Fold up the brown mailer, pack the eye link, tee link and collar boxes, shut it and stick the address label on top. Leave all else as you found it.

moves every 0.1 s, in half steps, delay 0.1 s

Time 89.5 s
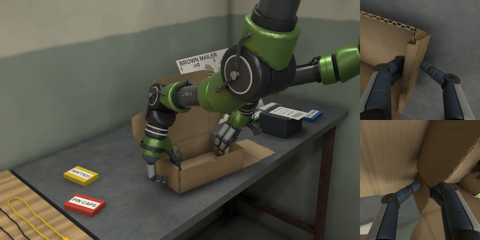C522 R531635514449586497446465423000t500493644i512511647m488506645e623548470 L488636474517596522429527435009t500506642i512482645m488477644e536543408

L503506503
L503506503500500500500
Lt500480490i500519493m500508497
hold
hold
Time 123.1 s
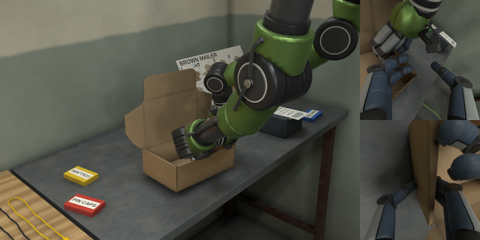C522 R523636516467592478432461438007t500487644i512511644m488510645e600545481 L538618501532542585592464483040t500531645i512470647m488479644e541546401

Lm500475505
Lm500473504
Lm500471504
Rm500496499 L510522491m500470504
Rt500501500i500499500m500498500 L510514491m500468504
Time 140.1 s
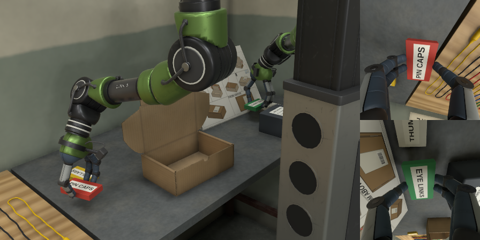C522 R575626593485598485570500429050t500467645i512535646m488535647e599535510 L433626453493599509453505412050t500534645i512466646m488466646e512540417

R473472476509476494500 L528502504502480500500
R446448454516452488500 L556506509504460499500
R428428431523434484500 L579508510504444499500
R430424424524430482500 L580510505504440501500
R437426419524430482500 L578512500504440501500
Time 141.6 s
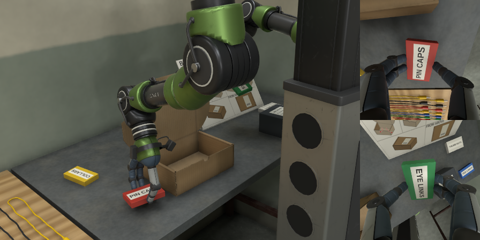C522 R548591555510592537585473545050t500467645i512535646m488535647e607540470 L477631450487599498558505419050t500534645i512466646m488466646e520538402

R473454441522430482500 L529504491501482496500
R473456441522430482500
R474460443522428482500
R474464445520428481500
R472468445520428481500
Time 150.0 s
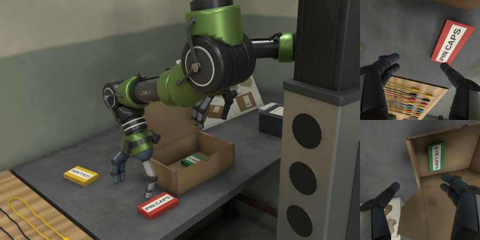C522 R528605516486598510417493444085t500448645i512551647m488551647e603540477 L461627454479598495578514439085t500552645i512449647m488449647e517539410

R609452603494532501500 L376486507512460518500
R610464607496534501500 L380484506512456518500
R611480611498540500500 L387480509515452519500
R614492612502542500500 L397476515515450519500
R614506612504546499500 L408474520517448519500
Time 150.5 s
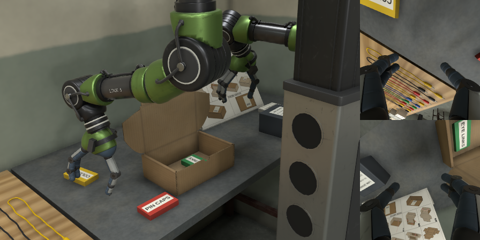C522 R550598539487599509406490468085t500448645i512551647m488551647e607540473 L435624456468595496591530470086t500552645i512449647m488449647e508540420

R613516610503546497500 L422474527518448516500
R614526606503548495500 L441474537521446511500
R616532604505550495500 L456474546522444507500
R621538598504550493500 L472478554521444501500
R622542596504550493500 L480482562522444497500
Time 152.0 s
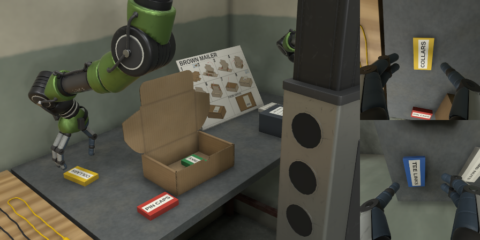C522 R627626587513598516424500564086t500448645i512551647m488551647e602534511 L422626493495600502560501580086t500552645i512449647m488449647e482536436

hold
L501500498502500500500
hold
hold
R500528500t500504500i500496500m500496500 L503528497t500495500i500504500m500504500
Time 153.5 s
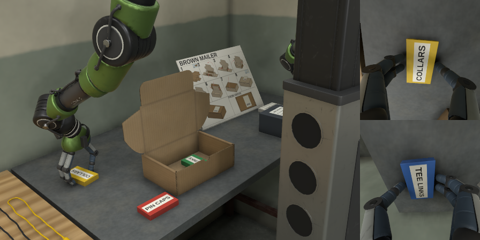C522 R627639587514598516425500566059t500462645i512539646m488538647e603529524 L422639492496600503560500580059t500538645i512462647m488461647e474532440

Rt500505500i500495500m500495500 Lt500495500i500505500m500505500
Rt500505500i500495500m500495500 Lt500499500i500505500m500505500
Rt500499500i500495500m500495500 Lt500501500i500501500m500505500
Rt500499500i500495500m500500499 Lm500505500
Lm500505500
Ri500495500 Lt500497500i500502500m500501500
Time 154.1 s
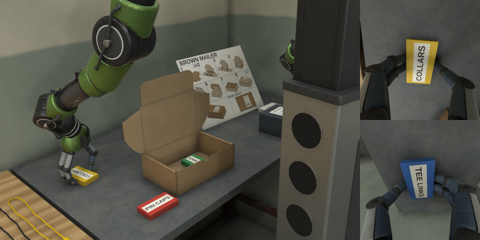C522 R627639587513598516425500566053t500464646i512535646m488535647e603529524 L422639492496600503560500580054t500537646i512465647m488466647e474532440

Lt500493499i500505499m500503499
Rt500503499i500498500m500498500 Lt500490498i500507499m500505499
R501496498t500507499i500496500m500495500 L501496498m500507499
R501480498t500510498i500494499m500493499 L501478498t500491499i500508499m500508499
R501460498i500493499 L501458498
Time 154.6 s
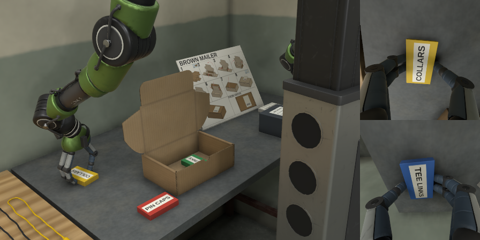C522 R627638587514598515425500566051t500466645i512534647m488534646e603529523 L422638492496600503560500580050t500534645i512466647m488467647e474533440

R500434500i500492499m500493500 L501434498
R499424496m500493499 L501424498
R499440496 L501440498
hold
R501490498
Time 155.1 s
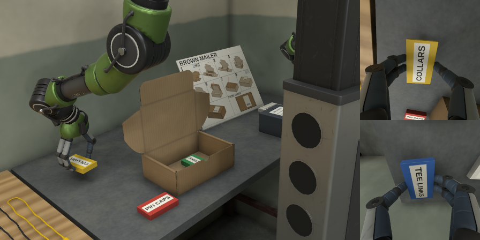C522 R627627587514598516425500566050t500466645i512534647m488534646e603534512 L423627492496600503560500580050t500534645i512467647m488467647e482536435

L498498500
hold
hold
hold
L501498496
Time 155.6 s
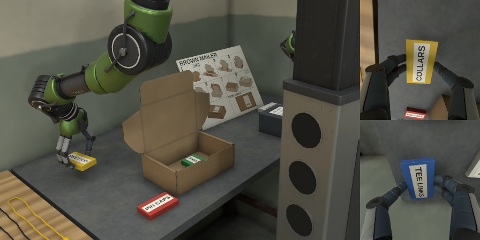C522 R627626587514598516425500566050t500466645i512534647m488534646e603534512 L422626492496600503560500580050t500534645i512467647m488467647e482536435

L501498496
hold
hold
R492446502504488501500 L503494489499522513500
R484396502509476502500 L509488479499546523500
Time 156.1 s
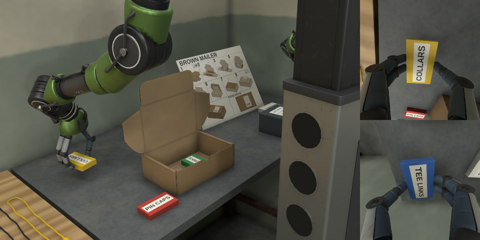C522 R627625587513598516424500565050t500466645i512534647m488534646e602535511 L422626492495600503562501579050t500534645i512467647m488467647e482536435

R463358492513466501500 L513484470497564532500
R443358479515464501500 L515482468498570533500
R417372464513462501500 L511482470496570534500
R398388455511462502500 L510482473495572532500
R382410446509462502500 L508480475493572531500
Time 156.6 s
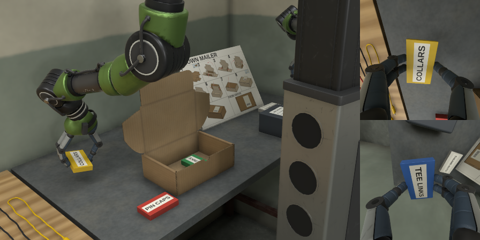C522 R614597583507596528410494542050t500466645i512534647m488534646e600540489 L424623486473596509589521540050t500534645i512467647m488467647e492539430

R372430440509464504500 L510480475491572529500
R366450432507464504500 L510480475490572527500
R366462423506464507500 L508482475490572527500
R368474415504462507500 L507482478489574523500
R371484408502462508500 L507484480489574521500
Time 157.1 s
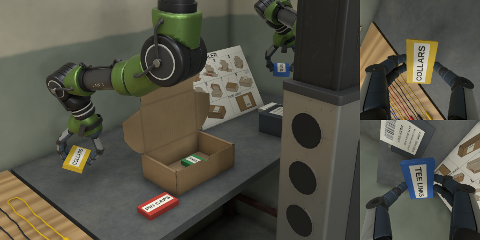C522 R586585569496594533402490517050t500466645i512534647m488534646e603540474 L426619481462590521590541487050t500534646i512467647m488467647e500540425

R375494401499462506500 L506484482486574520500
R380502395499462506500 L508488484485574516500
R384510388498462507500 L509488486483574514500
R390518385497462505500 L509488486482576512500
R395528381495460503500 L509488486482576511500
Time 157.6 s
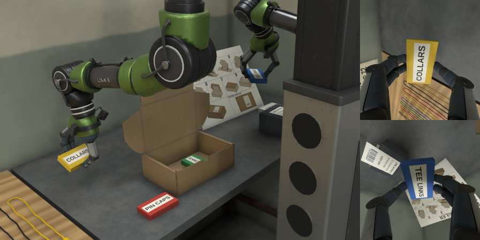C522 R558586544483594530402487486050t500466645i512534647m488534646e612539467 L427616478467589532559546434050t500535646i512467647m488467647e504540423

R399538382494460501500 L511488485481576507500
R402550386494460501500 L511490485479574505500
R401562390494462499500 L511490485478574503500
R401572396493464498500 L511488485478574501500
R400580403495468495500 L513486485475574500500
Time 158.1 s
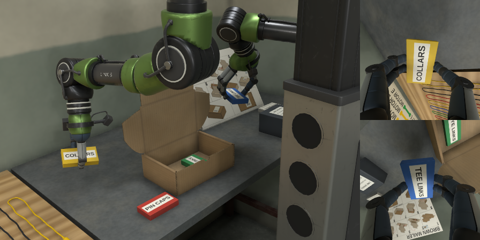C522 R538597523478595522408487463050t500466645i512534647m488534646e615539473 L429615475481593533518536408050t500535646i512467647m488467647e504540422

R399584407496470493500 L512486483475574498500
R403584414496474493500 L512486483475570498500
R432560440497482495500 L509488487483548498500
R465532467498490499500 L506492492489526498500
hold
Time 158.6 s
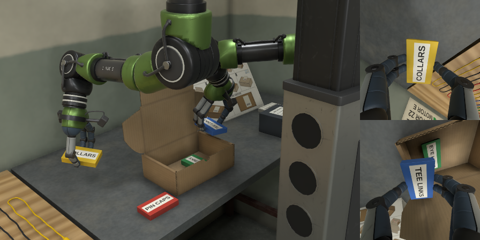C522 R521612508479596516415491448050t500466645i512534647m488534646e602540478 L431613472496597523476521405050t500534646i512467647m488467647e504540422

hold
hold
hold
hold
R500498500
R500498502 L502498501
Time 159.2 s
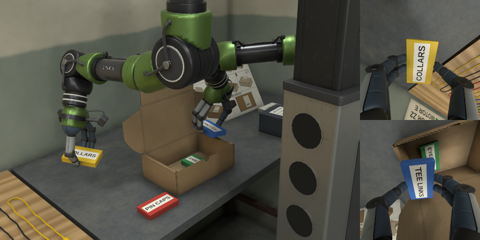C522 R521612508479596516415490448050t500466645i512534647m488534646e602540478 L432612472496597522476521405050t500534646i512467647m488467647e504540422

L502498501
hold
hold
R466528471501492496500 L506492492492524500500
R429556445501486494500 L509486486481548498500
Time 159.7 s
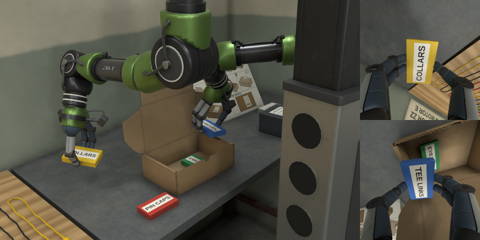C522 R518614506479597516416491446050t500466645i512534647m488534646e601540478 L432612472497598521470519406050t500534646i512467647m488467647e504540423

R398576420502480489500 L510482481473566498500
R395574414502482489500 L510484481470570497500
R405560420502484489500 L508484482471572499500
R424544432502486491500 L508484484471568501500
R456524455 L507488488480548501500
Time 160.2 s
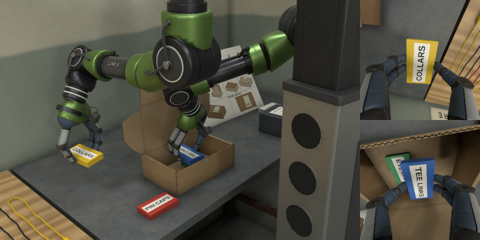C522 R499627491484598516423498437050t500466645i512534647m488534646e573536476 L433609468504600501431503428050t500534646i512467647m488467647e506540421

R482510478
L506496499498508500500
R502500500498500500500
R502498501
R502502500
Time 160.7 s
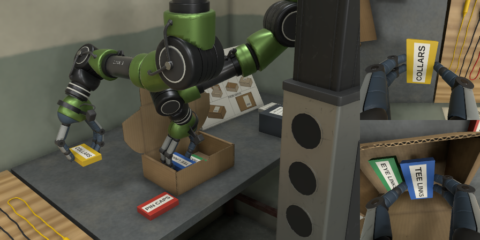C522 R497629488485598515424498435050t500466645i512534647m488534646e568534475 L434609468503600496423500436050t500534646i512467647m488467647e506540421

R504518499498500499500 L501498498
R504538499
R506546501498500499500
R504542501
R504524499
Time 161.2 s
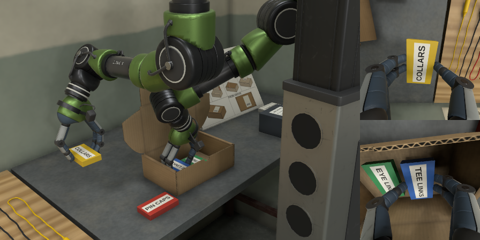C522 R497637488486598514424498435050t500466645i512534647m488534646e562532475 L434609468503600496423500436050t500534646i512467647m488467647e506540421

R504510499
hold
hold
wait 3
R502500500t500504499i500496499m500496499
Rt500499500i500499500m500499500
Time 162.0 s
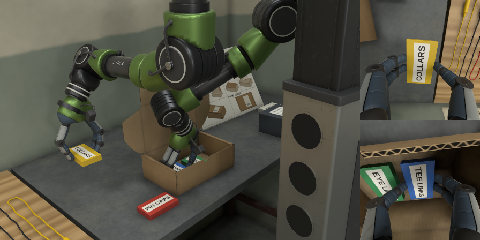C522 R497638488486598514424498435050t500466645i512534647m488534646e561531475 L434609468503600496423500436050t500534646i512467647m488467647e506540421

Rt500499500i500502500m500502500
Rt500497500i500503500m500503500
Rt500496500i500504500m500504500
Rt500492500i500507500m500507500
Rt500491500m500505500
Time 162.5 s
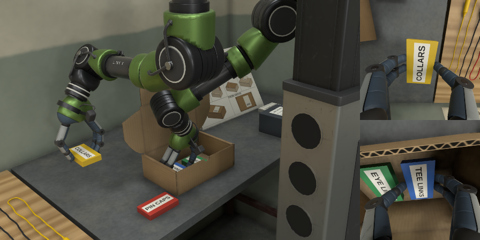C522 R497638488486598514424498435059t500462645i512538647m488538646e561531475 L434609468503600496423500436050t500534646i512467647m488467647e506540421

Rt500492500i500504500m500504500
Rt500494500
hold
R502484500t500497501
R502458500
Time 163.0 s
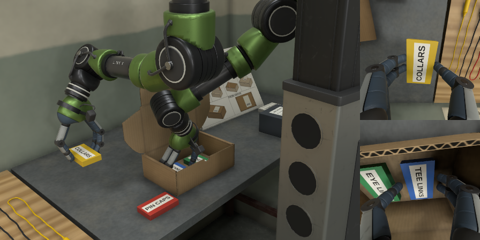C522 R497637488486598514424498435070t500454645i512542647m488542646e561531475 L434609468503600496423500436050t500534646i512467647m488467647e506540421

R502426500t500499501
R502398500t500503500
R504404499
R504436499
Rt500502500
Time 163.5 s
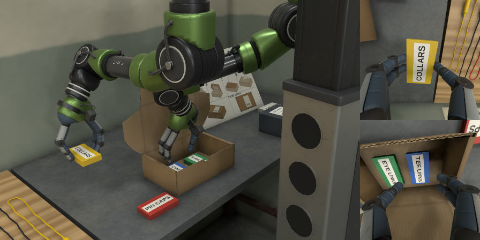C522 R497621488486598513424498435069t500456646i512542647m488542646e573536476 L434609468503600496423500436050t500534646i512467647m488467647e506540421

hold
hold
hold
R531494525498496499500
R562488551493494498500
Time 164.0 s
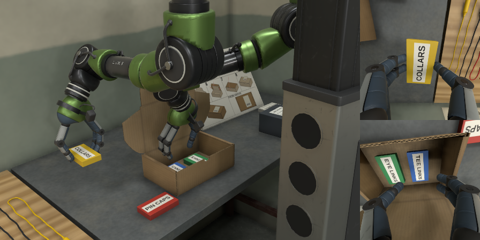C522 R499620490487598513425498434068t500457646i512542647m488542646e574536476 L434609468503600496423500436050t500534646i512467647m488467647e506540421

R599482562491492496500
R617476556493494498500
R632472544495494497500
R640470534497496497500
R646472524499498496500
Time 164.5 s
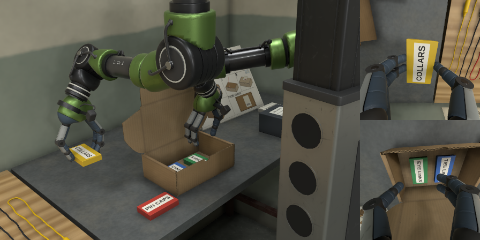C522 R522615500488599507427496431068t500457646i512542647m488542646e600540478 L434609468503600496423500436050t500534646i512467647m488467647e506540421

R647478520501500496500
R648492518505502497500
R643508515506504501500
R623534499509508504500
R594550488510510508500
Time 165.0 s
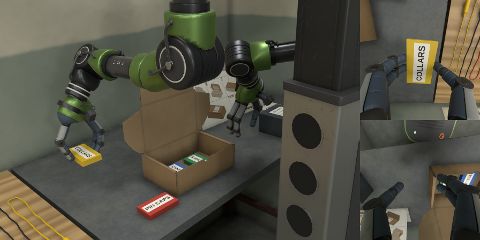C522 R552614504489599510426498433068t500457646i512542647m488542646e627536474 L434609468503600496423500436050t500534646i512467647m488467647e506540421

R556542484508508508500
R526524490
hold
hold
hold
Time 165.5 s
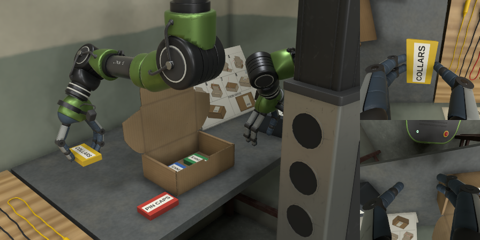C522 R559620502486598514424498435068t500457646i512542647m488542646e634534474 L434609468503600496423500436050t500534646i512467647m488467647e506540421

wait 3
R500498498
hold
hold
R501500498
hold
hold
B496500501
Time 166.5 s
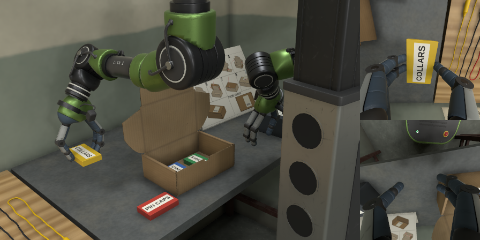C522 R559620502486598514424498435068t500457646i512542647m488542646e634534475 L434609468503600496423500436050t500534646i512467647m488467647e506540421

B485498506
B468496512
B454494517
B446494519
B446494520
